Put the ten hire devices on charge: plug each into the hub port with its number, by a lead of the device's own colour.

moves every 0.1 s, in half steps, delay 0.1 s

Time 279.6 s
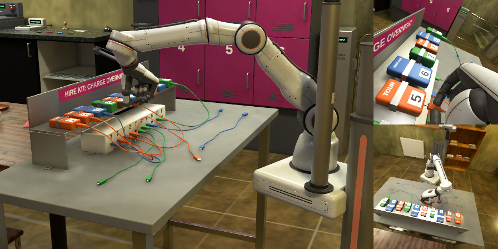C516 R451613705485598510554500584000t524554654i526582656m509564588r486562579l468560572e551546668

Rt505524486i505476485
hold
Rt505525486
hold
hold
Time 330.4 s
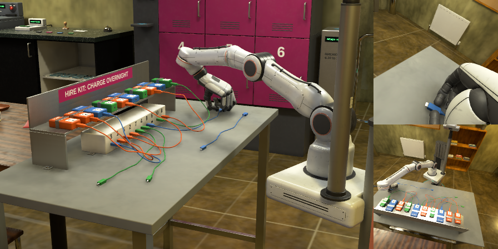C516 R538645805505599517597499477001t525550654i525583657m509562605r486557594l470555585e567578718

Rt501509495i502490494m500500497r500500497l500500498
Rt502519490i503482489m500499495r500500496l501500496
Rt503524487i504478486r500500496
Ri505478487m500500495r500500496l501501496
Rt503524487i505476486m500500495r500500496l501501496
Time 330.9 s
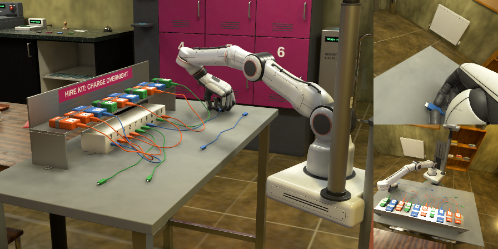C516 R538645805505599517597499477000t525552653i526581656m509561602r486557591l470555582e567578718

Rr500500496
Rt504524487m500500496r500501496l500501497
Rm500500496r500501496l500501497
R503494498
R505482497m500501496r499501496l500501497
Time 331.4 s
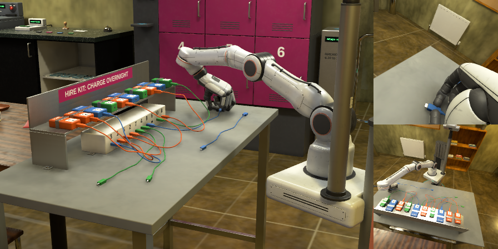C516 R538645805505598517597499477000t524552654i526581657m509562594r486558584l470557576e567578718

R509468491
R522456479500502500500
R535450466500500500500m500502498r500502499l500501499
R535450456500490500500
R528456446500480500500
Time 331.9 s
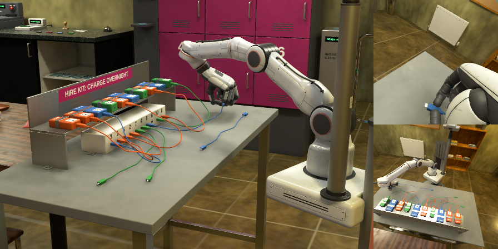C516 R541638803505598517597500477000t524552654i526580657m509563590r486558581l469558573e571567713

R521456439499470498500r499502499
R514452434499462498500
R508450431499456498500
R492446427499448498500
R470442423499438498500
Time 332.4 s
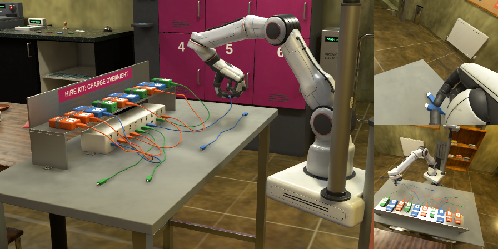C516 R546624786499598518600500507000t524552654i526580657m509564589r485561580l469559572e584540693

R448440429500432500500
R429444438500432500500
R411448453500434500500
R395454469500438500500
R385464486498444501500
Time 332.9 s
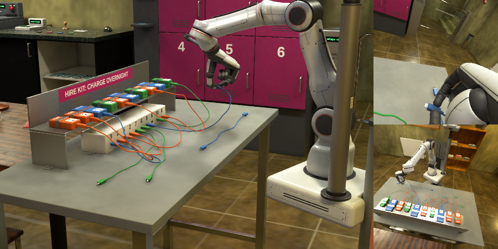C516 R530609768489598514577499564000t524552654i526580657m509564589r485561580l469559572e596528673

R377474503498452501500
R378490518500460503500
R384510526501468504500
R406530527501478504500
R432542526
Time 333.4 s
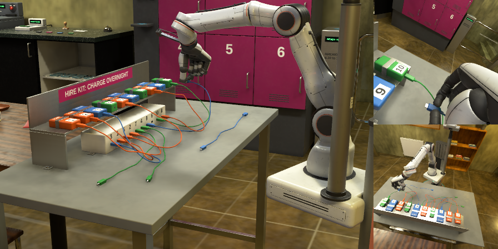C516 R500605768486599508545499589000t524552654i526580657m509564589r485561580l469559572e584534677

R455538522
R468524517
R484510512
hold
hold
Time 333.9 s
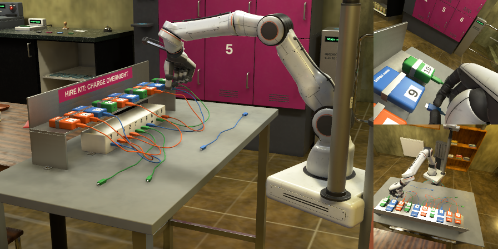C516 R485613773485599507539500592000t524552654i526580657m509564589r485561580l469559572e574541682

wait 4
R503498500
hold
hold
R500498503500506500500
R495498503502510499500
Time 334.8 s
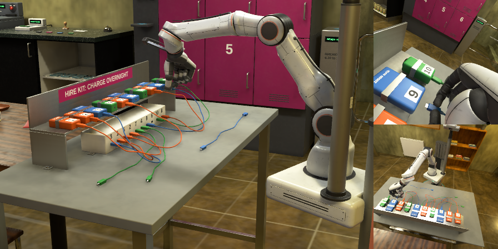C516 R485613774484598507539500592000t524552654i526580657m509564589r485561580l469559572e574541682

R491500504502512499500
R492500503502512499500t505524486
R493498505
R495498503
R495498503500502500500
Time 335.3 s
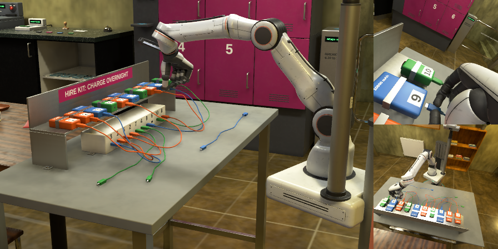C516 R482613775486599510548498588000t525552654i526580657m509564589r485561580l469559572e569545684

R494498502501502502500
R494498502502506503500
R494496502502508506500
R494498502501506504500
hold
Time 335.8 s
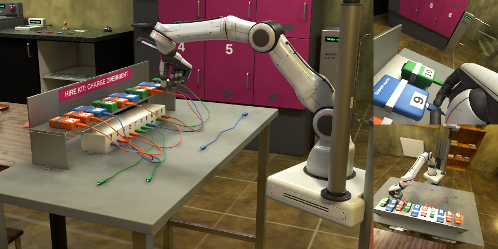C516 R481614776484598511552499586000t523552654i526581657m509564589r485561580l469559572e568547685

hold
hold
hold
R509498496499494496500
R520496491498488494500t507523488
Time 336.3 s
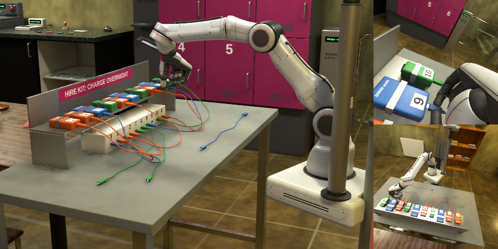C516 R481613776483598511553499585000t523553653i526580657m509564589r485561580l469559572e567547685

R520496493
hold
hold
R502498499
hold
hold
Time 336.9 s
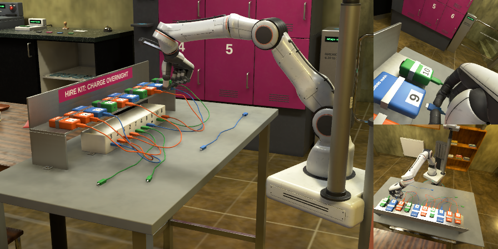C516 R483613775486599509548499588000t524553654i526580656m509564589r485561580l469559572e570544684

hold
R498500501501496502500
R494500502502494503500
R495498503
R495498503
R495498503
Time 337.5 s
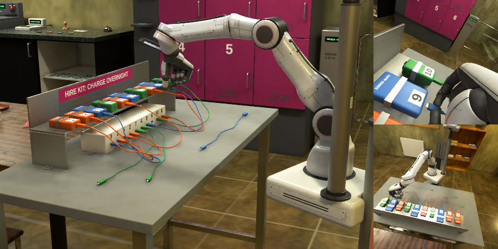C516 R482614775484598510546498589000t524553654i526580656m509564589r485561580l469559572e571544684

R495498503500502503500
R494498502501506504500
R494498502502510506500
hold
hold
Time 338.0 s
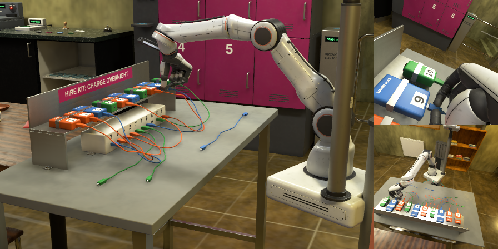C516 R481614776482598511550499587000t523553653i526580656m509564589r485561580l469559572e569546684

hold
R509496496500494497500
R520496493498490494500
R520496493499492496500
hold
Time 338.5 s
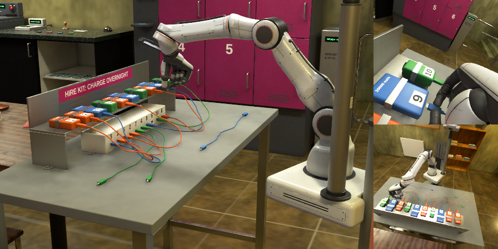C516 R482614775483598510547499588000t524553654i526580656m509564589r485561580l469559572e571544684

hold
hold
hold
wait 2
R498498501500500503500
R495498503498498504500
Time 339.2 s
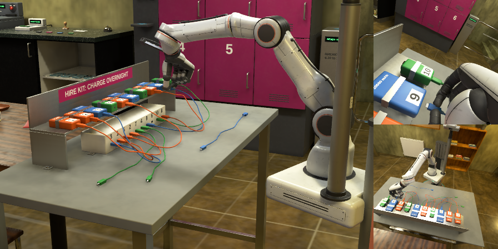C516 R483614775484598510546498589000t525553654i526580656m509564589r485561580l469559572e572543683

R495498503
R497498502
R496498501501500502500
R494498502501502502500
R494496502501506504500
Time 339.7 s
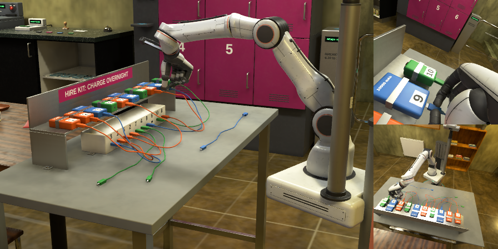C516 R481614775482598510545500589000t525553654i526580656m509564589r485561580l469559572e571544684

R494498502502508506500
R497498502502506503500t507524487i505478485
R497496502
hold
hold
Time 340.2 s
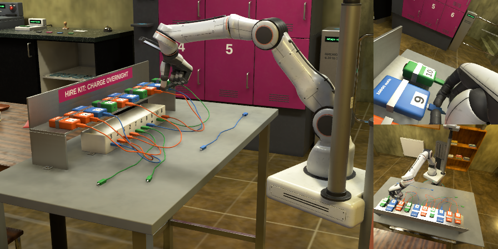C516 R481614775480597511549500587000t524553653i526580656m509564589r485561580l469559572e570545684

R494498502501504504500
R492498503502508506500
R490498503502508503500
R488498504502508503500
R488498504503510505500t505523488
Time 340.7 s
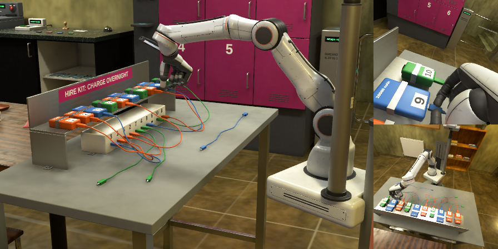C516 R480614776478597514554501584000t523553653i526580656m509564589r485561580l469559572e570545684

R486498505503508505500
R486498505501504502500
R488498504500502500500
hold
hold
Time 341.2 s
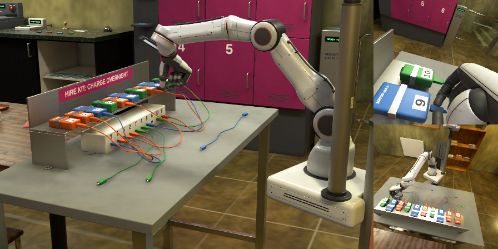C516 R479614776475596516559502581000t519554653i526580656m509564589r485561580l469559572e569546684

R495498503495490496500
R500498503489482495500
R501498502489486498500
R498498501492496503500
R496498501498504504500
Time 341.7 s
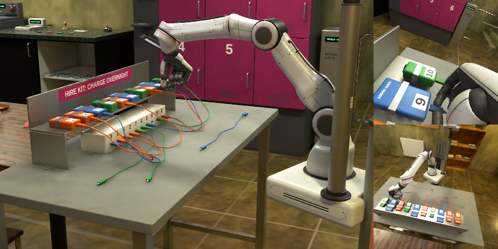C516 R479614776475597508552506585000t520554653i526580656m509564589r485561580l469559572e570545685

R493498500501508504500
R488498501502510503500
R488498501506508501500
R488498501509506499500
R488498501511502495500
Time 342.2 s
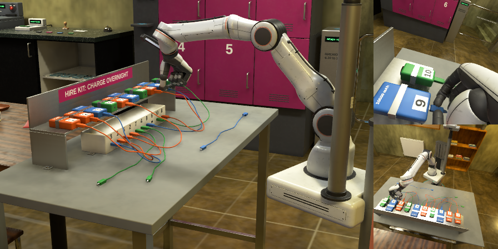C516 R479614776473596512558506581000t519554653i526580656m509564589r485561580l469559572e569546685

hold
hold
R490498503502500499500
hold
R491498501500498497500
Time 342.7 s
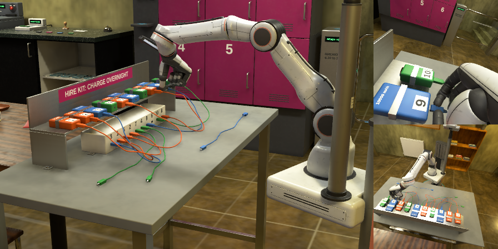C516 R479614776475596516559502580000t519554652i526580656m509564589r485561580l469559572e568546684

R496498501503490493500
R500498500503484490500
R499498498503488490500
R497498500505496494500
R494498499506504498500
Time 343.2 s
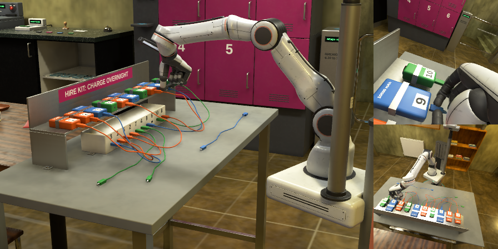C516 R479614776479597516553498585000t520554653i526580656m509564589r485561580l469559572e569545684

R491498501504508502500
R488500501501510504500
R487500502502510506500
R488498504499506506500
R490498503495500503500
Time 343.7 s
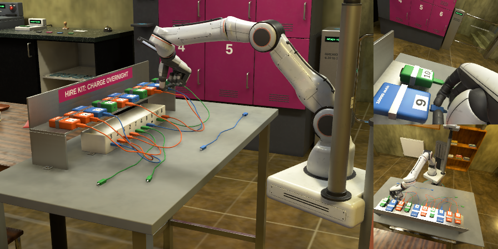C516 R479614776477596519559498580000t519554652i526581656m509564589r485561580l469559572e568546684

hold
hold
R497498502498488494500
R504496499495476489500
R510494497495474489500
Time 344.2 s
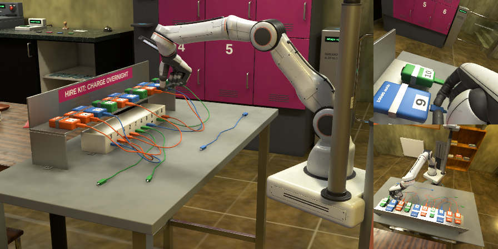C516 R479614776477596514555501583000t520554653i526580656m509564589r485561580l469559572e569546684

R515494494498480490500
R519494492500488493500
R520494491
R514498495
hold
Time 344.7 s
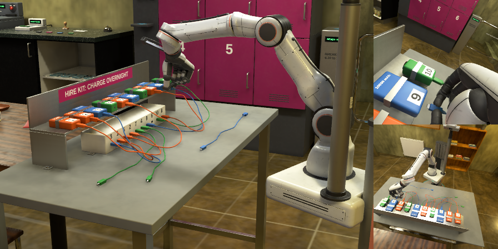C516 R483613774481598510544499590000t522554653i526580656m509564589r485561580l469559572e573542683

hold
Rt505522488
hold
R497498502500506503500
R493500505501510504500
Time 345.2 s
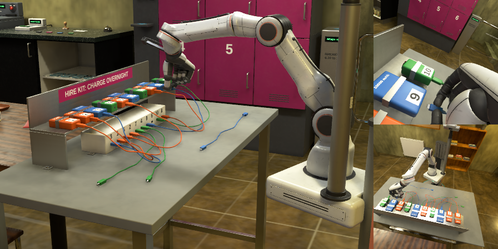C516 R483613774481598510545499589000t521554653i526580656m509564589r485561580l469559572e573542683

R491500504
R492498503500502503500
R495498503
R497498502501502502500
R494496502502506503500
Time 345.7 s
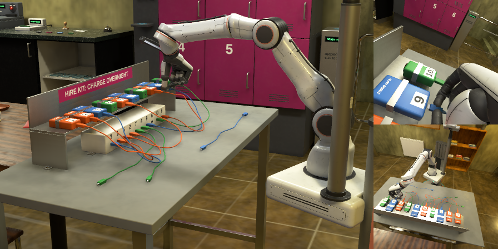C516 R480614776480597511549501587000t521554653i526580656m509564589r485561580l469559572e571544684

R494498502502508506500
R496498501501506504500
hold
hold
R496498501501504502500
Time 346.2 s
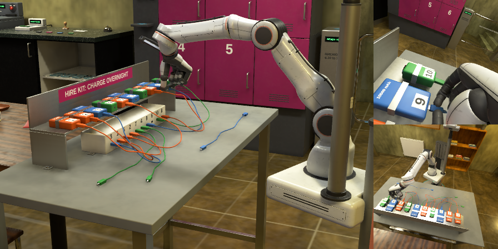C516 R480614776477597513553501585000t519554653i526580656m509564589r485561580l469559572e570545684

R494498502502508503500
R491498501503510505500
R490498503503510505500
R488498504502508503500
R486498505502508503500
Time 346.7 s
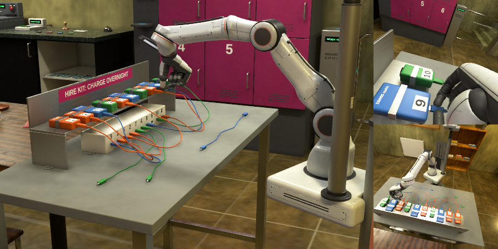C516 R479614776475595517560502580000t517554652i526580656m509564589r485561580l469559572e569546684

hold
R488498504
R488498504500500500500
hold
R491498504500496497500
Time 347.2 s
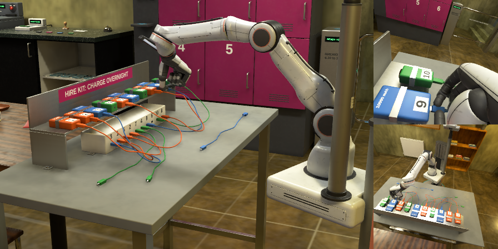C516 R479614776474595518563503578000t516555652i526580656m509564589r485561580l469559572e568547684

R497498502498486494500
R504496499497478490500
R510496497496478488500
R514496495498482490500
R517496493498488494500
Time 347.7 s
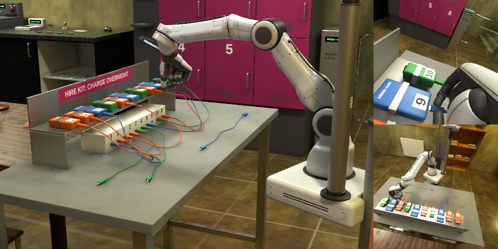C516 R479614776477597513552501585000t518554652i526580656m509564589r485561580l469559572e570545684

R519496492
R514496495
hold
hold
hold
hold
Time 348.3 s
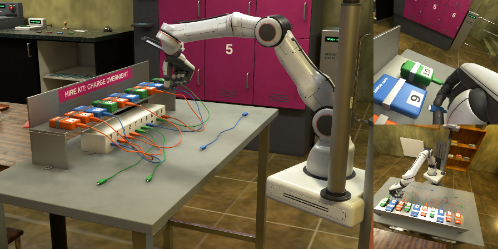C516 R482614775479597511548500588000t518554652i526580656m509564589r485561580l469559572e573542683

hold
R510490497499500498500
R519480496499502498500
R530470498498504497500
R543468502497504495500
R561466513498508494500
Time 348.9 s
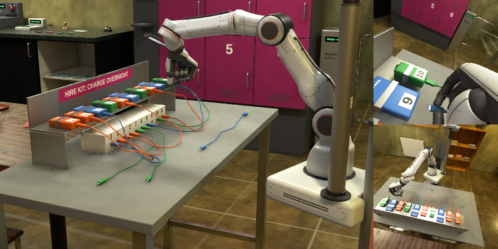C516 R487609774482598510549500587000t518554652i526580656m509564589r485561580l469559572e574541682

R575468523499512496500
R583476534498516497500
R587484544498518497500
R589490550499520498500
R587496551499520498500t503523487
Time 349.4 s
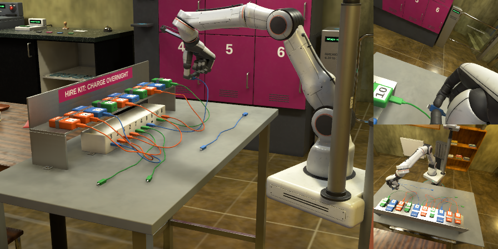C516 R508603783486598511560500580000t523553654i526579656m509564589r485561580l469559572e582537683

R586502552499520498500
R584508553500520497500
R581518553502520499500
R579530549502520499500t502523486i505478486
R571548545502518499500
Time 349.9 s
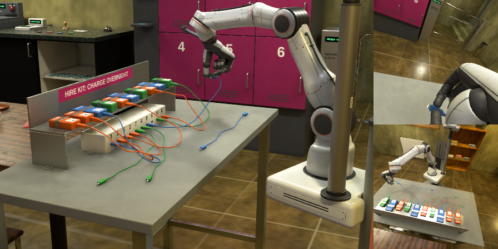C516 R528605796488598512573500569000t522553654i526579656m509564589r485561580l469559572e588536687

R558562537502514499500
R538580522502510499500
R520592511
R507594503
R502586499t501523486
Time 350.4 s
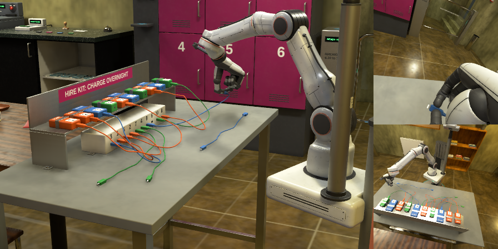C516 R542624805489598514580500560000t522553654i526579656m509564589r485561580l469559572e588539693

R500572497
R500558497500500500500
R500540497
R500526497t500521487i505479487
R502512499t499519489i504481489
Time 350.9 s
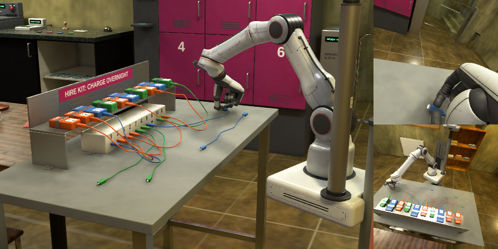C516 R542644805490598514580500560000t522553654i526579656m509564589r485561580l469559572e585542697

Rt498515491i503485492m500500498r500501498l500501498
Rt499512493i503488494
Rt498515491i503485492m500500499r500501499l500500499
Rt499517489i503483490m500500501l501499501
Rt500519488i503481489r500500501
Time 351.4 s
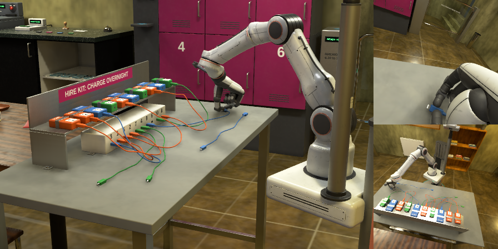C516 R542644805490598514580500560000t521553654i527579656m509564587r486562578l468560571e585542697

R502498499t501520488i503480488
Ri501482489m500500501
Ri504480488
hold
R502498499
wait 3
Rt504517491i503484490
R502500499t501506497i501493497
